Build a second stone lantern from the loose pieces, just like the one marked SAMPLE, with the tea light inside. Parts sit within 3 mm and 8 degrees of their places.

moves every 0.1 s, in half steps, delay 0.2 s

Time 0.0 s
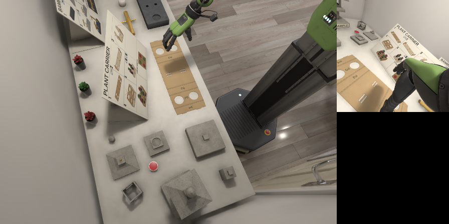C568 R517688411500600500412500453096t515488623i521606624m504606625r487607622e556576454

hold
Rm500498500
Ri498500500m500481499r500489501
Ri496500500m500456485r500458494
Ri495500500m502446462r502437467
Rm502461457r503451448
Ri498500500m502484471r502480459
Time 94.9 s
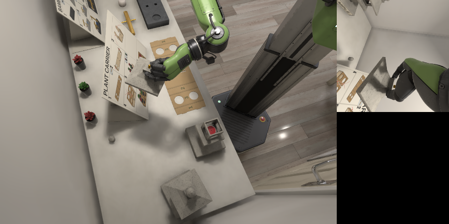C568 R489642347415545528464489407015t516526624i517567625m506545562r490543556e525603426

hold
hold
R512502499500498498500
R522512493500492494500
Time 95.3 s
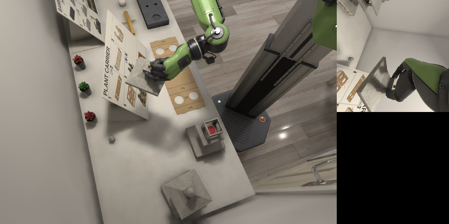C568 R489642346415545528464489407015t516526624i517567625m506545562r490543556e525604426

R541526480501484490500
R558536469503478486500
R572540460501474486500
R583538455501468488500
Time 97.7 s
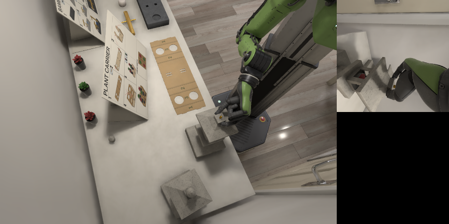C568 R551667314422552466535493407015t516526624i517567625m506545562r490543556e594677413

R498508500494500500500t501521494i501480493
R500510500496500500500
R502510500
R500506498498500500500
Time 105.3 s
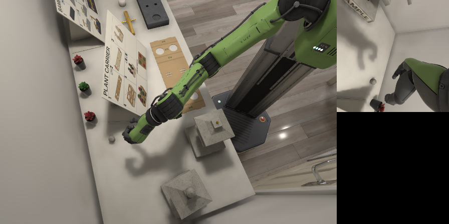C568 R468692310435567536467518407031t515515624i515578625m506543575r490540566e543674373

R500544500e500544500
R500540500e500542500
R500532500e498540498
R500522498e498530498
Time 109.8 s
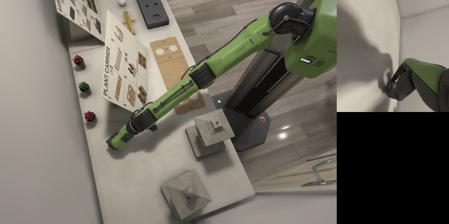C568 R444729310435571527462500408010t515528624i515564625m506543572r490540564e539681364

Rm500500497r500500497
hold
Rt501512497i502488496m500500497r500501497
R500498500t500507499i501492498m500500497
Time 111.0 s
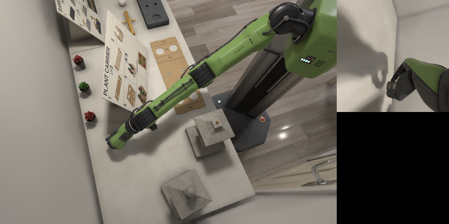C568 R444723309435570528460500408012t515528624i516564625m507545565r490542557e539681365

R500498500500500500500
hold
hold
R500484498
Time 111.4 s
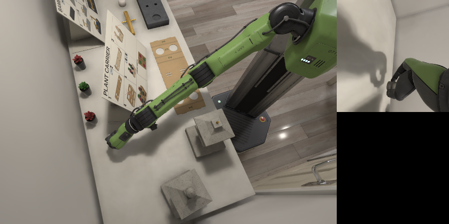C568 R444722309435570528460500408012t515528624i516564625m507545565r490542557e539682366

R504470494500502498500
R525472489500504492500
R545482485501506488500
R545488485501504490500
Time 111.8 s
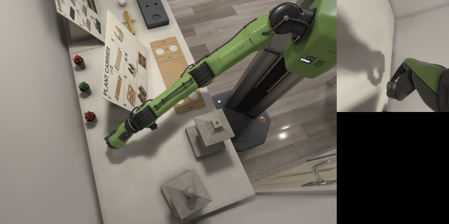C568 R445718309436571529459501409012t515528624i516564625m507545565r490542557e538681366

R531488490502500494500t501508498i500492498
R516492493t501507499i500494499m500500499
hold
Rm500500501
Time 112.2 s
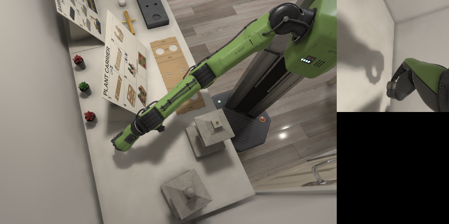C568 R453716306441574531458504409012t515528624i515564625m507545565r490542557e540684366

Rt501506498i501493498m500500501
R500498500
R500492500e500494502
R500484500e500486502
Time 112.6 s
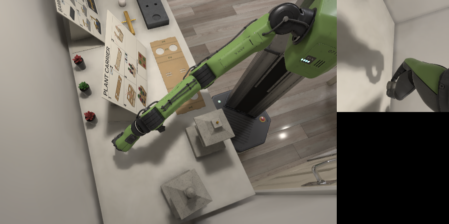C568 R453716306441574531458505409012t515528624i515564625m507544565r490542557e540684366

R500474500e500474502
R502466500e500466502
R502456500e500460502
R502450500e498458500
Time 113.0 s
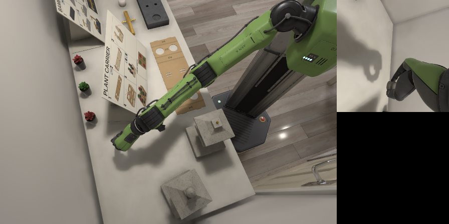C568 R453711306441574531458504409012t515528624i515564625m507544565r490542557e540681366

R500450500e498458500
R500456502e500460500
R500456502e500458500
R500456500e500456500
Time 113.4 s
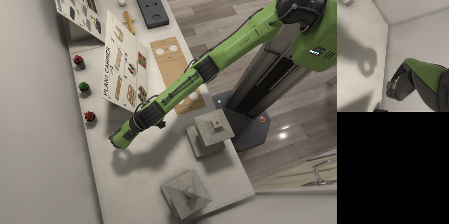C568 R453700306441574531458504409012t515528624i515564625m507544565r490542557e540670366

R500456500e500458500
R500460500e500460500
R500458500t499507499e500460500
R500460500e500460500
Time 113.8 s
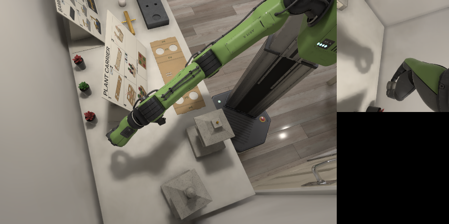C568 R453692306441574531458504410012t515528624i515564625m507544565r490542557e540662366

R502458500e500460502
R502456500e500458502
R500456500e500456500
R500458500e500458500
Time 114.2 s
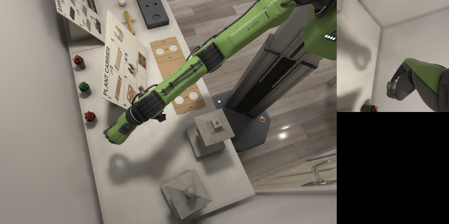C568 R453683306441574531458504409012t514528625i515564625m507544565r490542557e540653366

R500458500e500460502
R502456500e500460502
R502456500e500458502
R500458502e500458500
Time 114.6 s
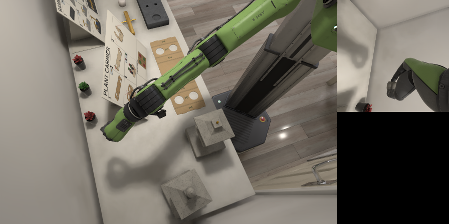C568 R453673306441574531458505409012t514528625i515564625m507544565r490542557e540644366

R500458502e500458500
R500458500e500458500
R500464500e502460500
R500474500e502466500
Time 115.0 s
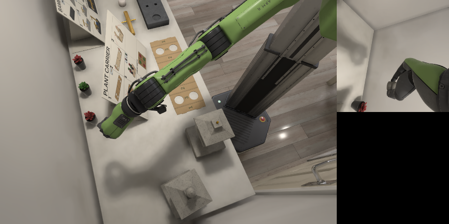C568 R453663306441574531458505410012t514528625i515564625m507544565r490542557e540632366

R502484500t502507498e502480500
hold
hold
hold
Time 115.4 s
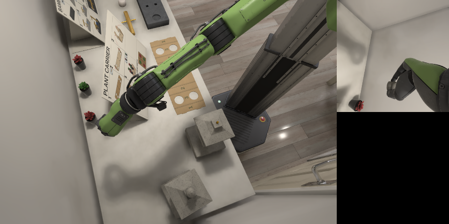C568 R453659306441574531458505409012t515528624i515564625m507544565r490542557e540627366

hold
hold
R512502497502496502500
R529506492504492502500
R555512483508484504500
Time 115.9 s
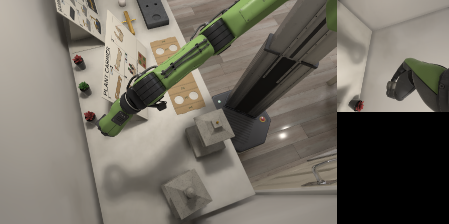C568 R453659306441574531458505409012t516528624i515564625m507544565r490542557e540628366

R577514478510478505500t499507499
R593514477508476504500i501493498
R603512478508474504500t500509498i502491498m500500499
R607510482506474502500t501511497i502490497r500500499
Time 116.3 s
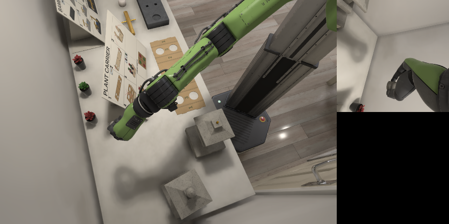C568 R464662303436571528468508406012t515528624i515564625m507544565r490542557e545635369

R609508484504476502500t501512497i501489497m500500498r500501499
R609504490502478500500t501513496i501487496
R611502494502478500500t502514496i502486496
R610498500500478500500r500500499
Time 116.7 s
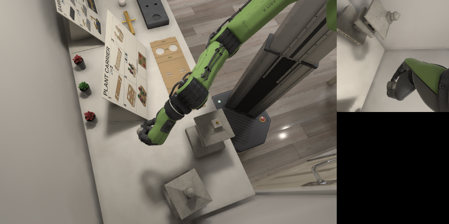C568 R487664299429568518486511402011t515528624i516564625m507545564r490543557e554646376

R610494506498480498500
R609490512496482498500t501514496m500501500
R607488516496482498500
R605488522494482498500
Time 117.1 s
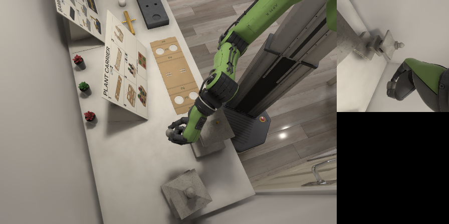C568 R510663299427568506502511401011t515529624i516564625m507544563r490543556e566654382

R599486526494484498500
R585488527494488496500
R573492526494490496500
R561498523494492498500
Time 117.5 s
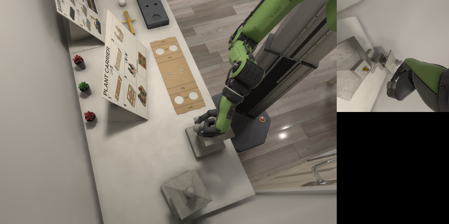C568 R532660303428569493516506401011t515529624i516564625m507545563r490543556e578660389

R551504523494492498500
R535514518496494498500t501512497i501488497
R523520511t501507498i501492498
R512518505498498498500t501506499i501494498r500500501
